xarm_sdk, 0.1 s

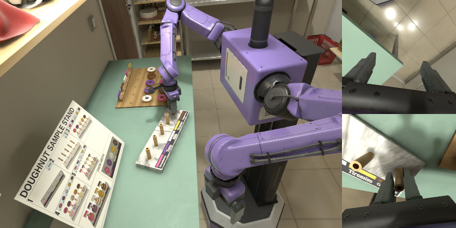R 375 -134 59, 0 0 -100, 20 -98 0, 23. L 334 440 171, 0 0 -100, -34 94 0, 94. Base. Camera 472 741 780, -7 -76 -65, -98 18 -10
right.set_servo_cartesian([375.4, -134.2, 59.3, 179.8, 0.0, 11.4])
right.set_gripper_position(211)
left.set_servo_cartesian([334.3, 439.9, 171.0, 179.8, 0.0, -159.9])
left.set_gripper_position(850)
base.move(0.0, 0.0, 0.0)

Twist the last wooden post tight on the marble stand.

right.set_servo_cartesian([375.5, -134.1, 59.2, 179.9, 0.0, 12.0])
right.set_gripper_position(94)
left.set_servo_cartesian([334.2, 440.1, 170.8, 179.8, 0.0, -159.9])
base.move(0.0, 0.1, 0.0)
